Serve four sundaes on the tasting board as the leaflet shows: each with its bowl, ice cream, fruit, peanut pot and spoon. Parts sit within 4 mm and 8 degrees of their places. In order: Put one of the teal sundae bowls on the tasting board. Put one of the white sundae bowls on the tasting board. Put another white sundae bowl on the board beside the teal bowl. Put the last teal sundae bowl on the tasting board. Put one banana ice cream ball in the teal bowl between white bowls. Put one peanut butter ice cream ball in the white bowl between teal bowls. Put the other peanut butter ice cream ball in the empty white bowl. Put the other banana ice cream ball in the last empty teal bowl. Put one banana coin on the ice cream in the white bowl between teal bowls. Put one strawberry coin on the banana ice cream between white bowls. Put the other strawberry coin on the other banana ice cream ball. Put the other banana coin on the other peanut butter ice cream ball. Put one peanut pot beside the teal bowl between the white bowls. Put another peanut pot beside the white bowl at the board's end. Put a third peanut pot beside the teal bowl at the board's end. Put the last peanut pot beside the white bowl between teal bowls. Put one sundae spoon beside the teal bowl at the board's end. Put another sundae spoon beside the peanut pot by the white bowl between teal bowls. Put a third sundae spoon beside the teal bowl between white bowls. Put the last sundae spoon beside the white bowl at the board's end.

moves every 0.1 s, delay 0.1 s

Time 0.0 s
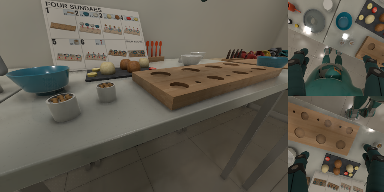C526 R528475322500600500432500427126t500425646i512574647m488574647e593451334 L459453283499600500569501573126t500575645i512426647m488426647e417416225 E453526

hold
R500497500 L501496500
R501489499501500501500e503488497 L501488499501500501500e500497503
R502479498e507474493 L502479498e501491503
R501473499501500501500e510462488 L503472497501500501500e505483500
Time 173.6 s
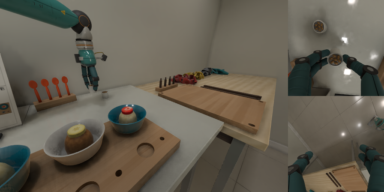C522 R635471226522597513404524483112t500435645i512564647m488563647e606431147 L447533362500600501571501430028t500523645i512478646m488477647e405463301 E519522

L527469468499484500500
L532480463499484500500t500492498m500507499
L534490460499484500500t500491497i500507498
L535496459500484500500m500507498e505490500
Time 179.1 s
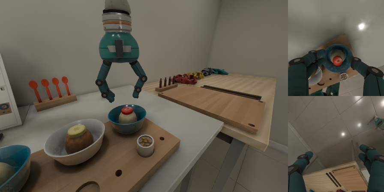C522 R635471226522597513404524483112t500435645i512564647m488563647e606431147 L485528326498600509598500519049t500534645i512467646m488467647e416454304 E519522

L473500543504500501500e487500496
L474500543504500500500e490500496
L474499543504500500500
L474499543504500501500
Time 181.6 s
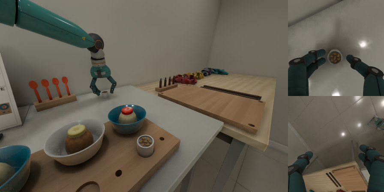C522 R635471226522597513404524483112t500435645i512564647m488563647e606431147 L450550384495597525598501519049t500534645i512467646m488467647e418473307 E519522

L500502500
hold
hold
Lt500496500i500504500m500504500
Lt500495500i500505500m500505500
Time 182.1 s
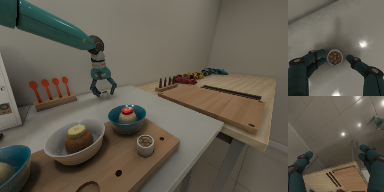C522 R635471226522597513404524483112t500435645i512564647m488563647e606431147 L450550384494597526598501519048t500533645i512468646m488468647e418473307 E519522

Lt500495500m500505500
Lt500495500i500505500m500505500
Lt500495500i500505500m500505500
Lt500495500i500505500m500505500
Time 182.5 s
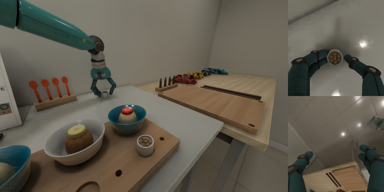C522 R635471226522597513404524483112t500435645i512564647m488563647e606431147 L450551384494597526598501519036t500527645i512474646m488474647e418473307 E519522

Lt500495500i500505500m500505500
Lt500495500i500505500m500505500
Lt500499500i500501500m500501500
Lt500496499i500502499m500502499
L500498500t500493497i500505498m500505498
L500492500t500491497i500507498m500507498
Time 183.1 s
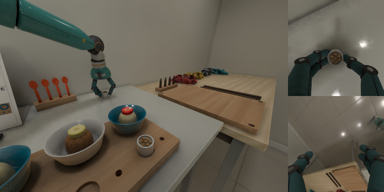C522 R635471226522597513404524483112t500435645i512564647m488563647e606431147 L450550384494597526598501519030t500524646i512476647m488477647e418473307 E519522

L500485500
L500479500e497486499
L500476500e498484499
L500485500
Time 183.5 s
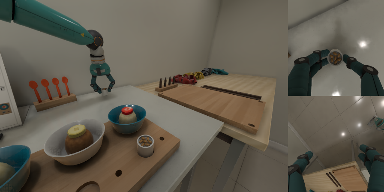C522 R635471226522597513404524483112t500435645i512564647m488563647e606431148 L450543384495596526598501519028t500523645i512477646m488477646e416468307 E519522

L500494500
hold
hold
L503482491500495500500
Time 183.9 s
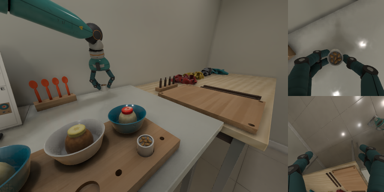C522 R635471226522597513404524483112t500435645i512564647m488563647e606431147 L450540384494597525598501519028t500523645i512477646m488477646e416467306 E519522

L507465480500489500500
L508459472500486500500
L509463466499486500500
L511471461499485500500
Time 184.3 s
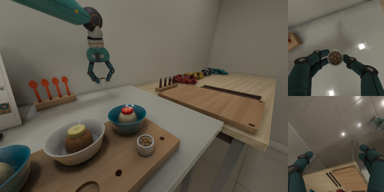C522 R635471226522597513404524483112t500435645i512564647m488563647e606431148 L453526375491596525594500535028t500523645i512477646m488477646e411456303 E519522

L513480456499484500500
L514488452499483500500
L514494450499483500500
L515498449499484500500
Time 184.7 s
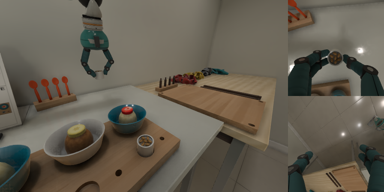C522 R635471226522597513404524483112t500435645i512564647m488563647e606431148 L458518355485596522583500556028t500523645i512477646m488477646e406450299 E519522

L515500449499485500500e501490497
L515501449498485501500
L516501449498485500500
L516500449499485500500
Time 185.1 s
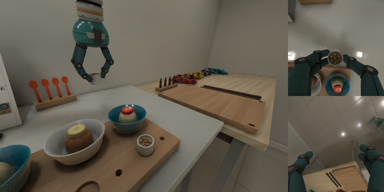C522 R635471226522597513404524483112t500435645i512564647m488563647e606431147 L465518332480596518567500574028t500523645i512477646m488477646e407446298 E519522

L515500449499485500500
L514501449499485500500
L515501449499485500500e518492504
L515502450499484500500e522491505
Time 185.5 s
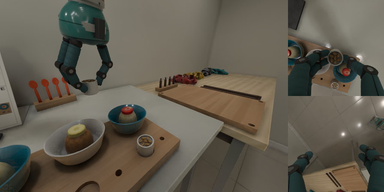C522 R635471226522597513404524483112t500435645i512564647m488563647e606431147 L471518310477596514549499587028t500523645i512477646m488477646e413444300 E519522

L515506451498483500500e525495507
L514513453498484500500e528501509
L513519455499485500500e531504509
L511529460499485500500
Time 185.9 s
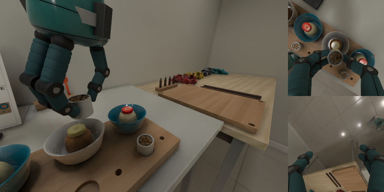C522 R635471226522597513404524483112t500435645i512564647m488563647e606431148 L477521291475597508530500595028t500523645i512477646m488477646e422442302 E519522

L510536467499485500500
L507538478499489500500
L503535488500494500500
L501521495
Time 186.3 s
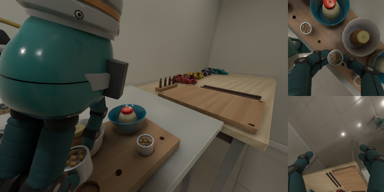C522 R635471226522597513404524483112t500435645i512564647m488563647e606431148 L481538276474596502509501600028t500523645i512477646m488477646e437453308 E519522

hold
hold
hold
L500500500
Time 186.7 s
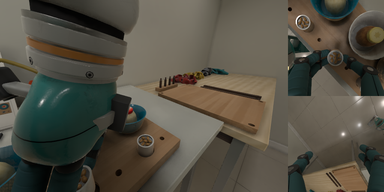C522 R635471226522597513404524483112t500435645i512564647m488563647e606431147 L482541275474597502508500600028t500523645i512477646m488477646e438454308 E519522

hold
L501501500
L502504501
L502507502
L501507501
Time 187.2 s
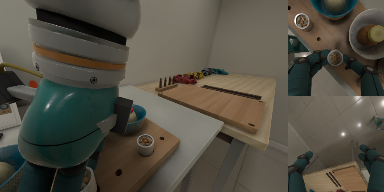C522 R635471226522597513404524483112t500435645i512564647m488563647e606431148 L482543275474597502508500600028t500523645i512477646m488477646e439455308 E519522

L501506500
L500507500500499500500
L500506500
hold
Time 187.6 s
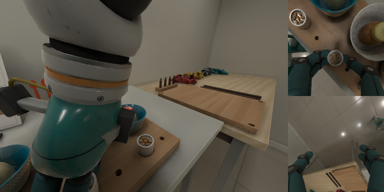C522 R635471226522597513404524483112t500435645i512564647m488563647e606431148 L482546275474597502508500600028t500523645i512477646m488477646e439457309 E519522

hold
Lt500494498i500505499m500505499
Lt500498500i500502500m500502500
Lt500501500i500499500m500499500
Lt500502500i500498500m500498500
Lt500503500i500497500m500496500
Lt500504500i500496500m500496500
Lt500505500i500496500m500496500
hold
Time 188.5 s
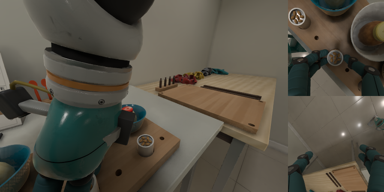C522 R635471226522597513404524483112t500435645i512564647m488563647e606431147 L482546275474597502508500600038t500528645i512472647m488473647e439457309 E519522

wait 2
L500499500
L500494500
L500487500
L500478500
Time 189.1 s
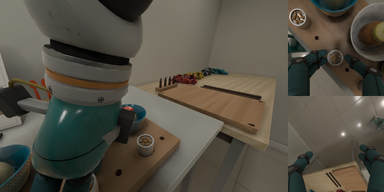C522 R635471226522597513404524483112t500435645i512564647m488563647e606431147 L482544275474597502508500600041t500530645i512471647m488471647e439456309 E519522

L500474500
L499483500
hold
hold
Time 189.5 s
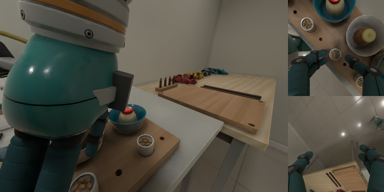C522 R635471226522597513404524483112t500435645i512564647m488563647e606431148 L482535275474597502508500600041t500530645i512471647m488471647e437451307 E519522

hold
L494487507500507499500t500495500i500505500m500505500e487488495
L488475514500514498500e472480491
L485480517500517498500t500495500i500505500m500505500e468486491
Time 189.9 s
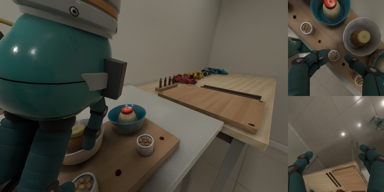C522 R635471226522597513404524483112t500435645i512564647m488563647e606431147 L480532278475597504515500599037t500528645i512473647m488473647e434449306 E519522

L484491517499518498500t500495500i500505500m500505500e469496493
L483495520499519498500t500495500i500505500m500505500
L480496523500519498500t500499500i500501500m500501500
L478496525500518498500t500496499i500504499m500504499
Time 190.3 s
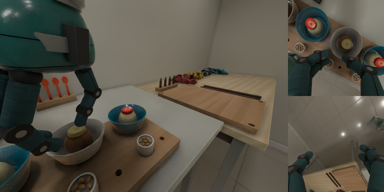C522 R635471226522597513404524483112t500435645i512564647m488563647e606431147 L472527287481598509545500589025t500522645i512479647m488479647e415445301 E519522

L476497527499518498500t500499500i500501500m500501500
L476497528499518498500t500495499i500504499m500504499
L475497528499518498500t500500501i500501500m500501500
L475497529499519498500t500498500i500502500m500502500
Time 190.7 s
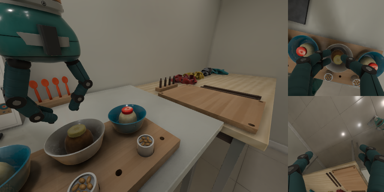C522 R635471226522597513404524483112t500435645i512564647m488563647e606431147 L461525300487598512567500574020t500519645i512481646m488482646e397447293 E519522

L475497529499519499500t500502501i500500501m500499501
L476496529499519499500t500501500e476499479
L476497528499519499500
L475497529499519499500
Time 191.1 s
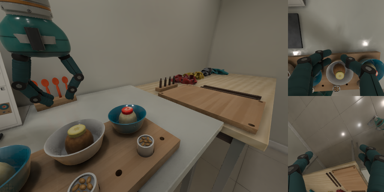C522 R635471226522597513404524483112t500435645i512564647m488563647e606431147 L450524312492599512585500552022t500520645i512481647m488481647e386448283 E519522

L475498529498518499500
L476496529499518499500
L475496528499519499500
L475496528499519499500
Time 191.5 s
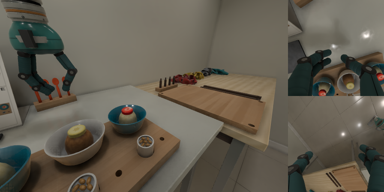C522 R635471226522597513404524483112t500435645i512564647m488563647e606431147 L439523325497599510596500526022t500520645i512481647m488481647e380449278 E519522

L475497529499518500500
L476497529498518500500
L476497529498519500500
L475497529499519500500
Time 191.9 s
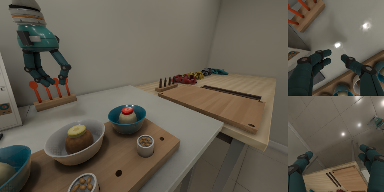C522 R635471226522597513404524483112t500435645i512564647m488563647e606431147 L428522338500600507600500499022t500520645i512481647m488481647e380451278 E519522

L476497529499519500500
L476497529498519501500e508501510
L476497529498518501500e510500511
L476496529499518501500
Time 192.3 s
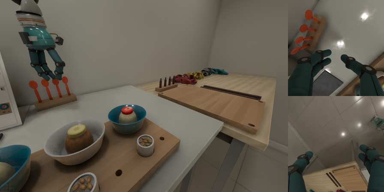C522 R635471226522597513404524483112t500435645i512564647m488563647e606431148 L417520350502600503596499471022t500520645i512481647m488481647e383451282 E519522

L475496529499519501500
L475498528499519501500
L476499529499518502500
L480503524499515502500
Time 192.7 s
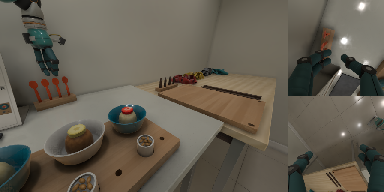C522 R635471226522597513404524483112t500435645i512564647m488563647e606431147 L408519361502600501586499449022t500520645i512481647m488481647e388454288 E519522

L485509517499512501500
L492507510
L497502503501502501500
hold
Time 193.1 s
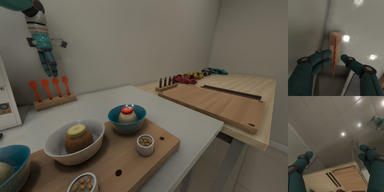C522 R635471226522597513404524483112t500435645i512564647m488563647e606431147 L402521368500600499577499437022t500520645i512481647m488481647e394458294 E519522

hold
L499510500
L498520501
L498520500
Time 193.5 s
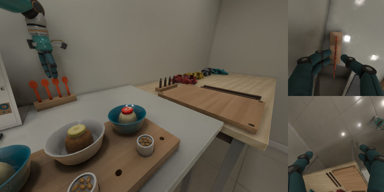C522 R635471226522597513404524483112t500435645i512564647m488563647e606431148 L402525368500600500577500437022t500520645i512481647m488481647e394459294 E519522

L499514500
L500507500
hold
hold
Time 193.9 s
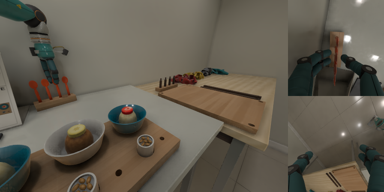C522 R635471226522597513404524483112t500435645i512564647m488563647e606431147 L402529368500600500577500437022t500520645i512481647m488481647e394461294 E519522

Lt500496500i500505500m500505500
Lt500495500i500506500m500506500
Li500506500m500506500
Lt500495500i500506499m500506499
Lt500495500i500506499m500506499
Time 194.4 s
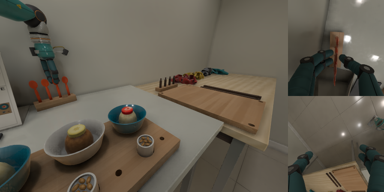C522 R635471226522597513404524483112t500435645i512564647m488563647e606431147 L402529368500600500577500437012t500516645i512487647m488486647e394461294 E519522

Lt500495500i500506500m500506500
Lt500495500i500505500m500505500
Lt500495500i500505500m500505500
Lt500495500m500504500
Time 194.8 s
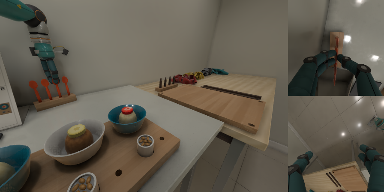C522 R635471226522597513404524483112t500435645i512564647m488563647e606431147 L402529368500600500577500437001t500510646i512493647m488492647e394461294 E519522

Lt500494497i500505498m500505498
L500498500t500488493i500510495m500510495
L500493500t500482489i500515492m500515492
L500487500m500513493
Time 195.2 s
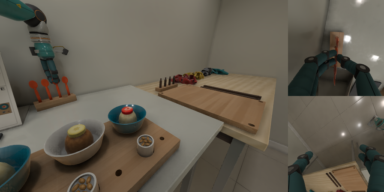C522 R635471226522597513404524483112t500435645i512564647m488563647e606431147 L402528368500600500577500437000t500508645i512494646m488494646e394460294 E519522

L500485499m500514493
L500483499t500483491i500514493
L500477500
L500474500
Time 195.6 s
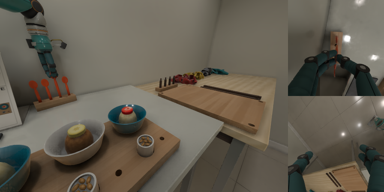C522 R635471226522597513404524483112t500435645i512564647m488563647e606431147 L402521367500600500577500437000t500508645i512495646m488495646e393458293 E519522

L500483500
hold
hold
L511485494
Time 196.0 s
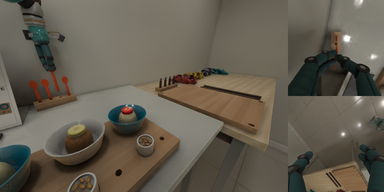C522 R635471226522597513404524483112t500435645i512564647m488563647e606431147 L402515368500600500577500437000t500508645i512495646m488495646e394456293 E519522

L522469488500501500500e497481492
L529463483
L533467480500501501500
L537475478500502501500
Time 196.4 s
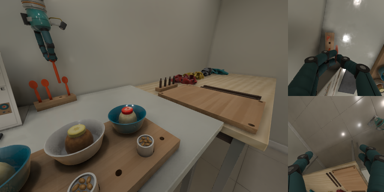C522 R635471226522597513404524483112t500435645i512564647m488563647e606431148 L414501361499600501577501436000t500508645i512495646m488495646e392448289 E519522

L541483477500502500500
L544490475499502499500
L545495474499502500500
L545498474
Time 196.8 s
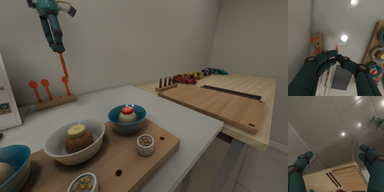C522 R635471226522597513404524483112t500435645i512564647m488563647e606431148 L433496350499600501574502433000t500507645i512495646m488495646e392445288 E519522

L545500474500501500500e508493503
L545500474499502500500e511492505
L545499475e514493507
L545501475499501500500e516495509
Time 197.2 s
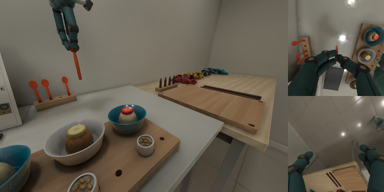C522 R635471226522597513404524483112t500435645i512564647m488563647e606431148 L453496339498600501573502432000t500507645i512495646m488495646e397442290 E519522

L545499475500502499500e518493509
L545502474500502500500
L545500474500502500500
L545498474
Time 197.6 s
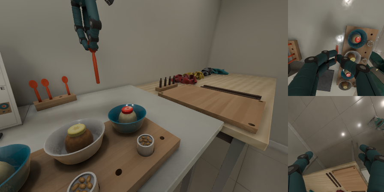C522 R635471226522597513404524483112t500435645i512564647m488563647e606431147 L473495327498600502571503430000t500507645i512495646m488495646e406439295 E519522

L545501474500501500500
L545503474500502500500e533493510
L545505474e535493508
L543509475500502500500e537497508
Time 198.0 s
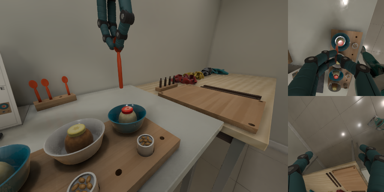C522 R635471226522597513404524483112t500435645i512564647m488563647e606431148 L490496317498600502570503428000t500507645i512495646m488495646e417437298 E519522

L542515476e537501508
L538526478499501500500e536507509
L533532481499501500500e533511509
L525533486500501500500e527512507
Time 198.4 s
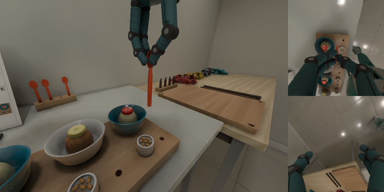C522 R635471226522597513404524483112t500435645i512564647m488563647e606431148 L510507306497600502568503427000t500507645i512495646m488495646e437439303 E519522

L517530490
L509517495500501499500
hold
hold
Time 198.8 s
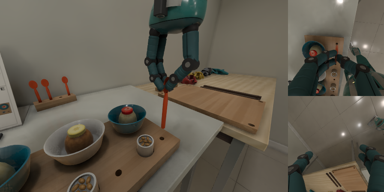C522 R635471226522597513404524483112t500435645i512564647m488563647e606431147 L514516303497600502567503426000t500507645i512495646m488495646e443442304 E519522

L500499500
hold
hold
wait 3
L499507499502500500500
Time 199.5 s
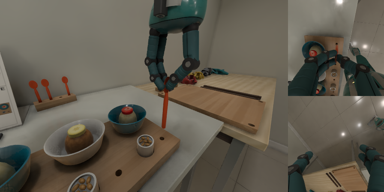C522 R635471226522597513404524483112t500435645i512564647m488563647e606431147 L514515303497600502567503426000t500507645i512495646m488495646e443442304 E519522

L498514498503500499500
L499516498
L500512499501500500500
L500510500
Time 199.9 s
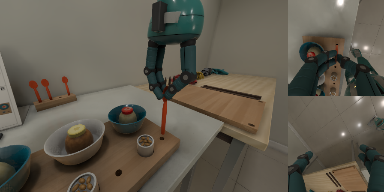C522 R635471226522597513404524483112t500435645i512564647m488563647e606431147 L514521303498600505567505426000t500507645i512495646m488495646e443444305 E519522

L499508500
L499506500
L500505500
L500505500
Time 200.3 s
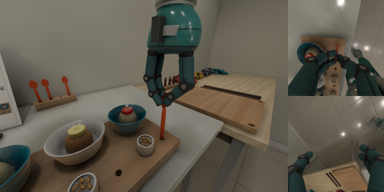C522 R635471226522597513404524483112t500435645i512564647m488563647e606431147 L514524303498600505567505426000t500507645i512495646m488495646e443446306 E519522

L500505500
L500503500
hold
hold
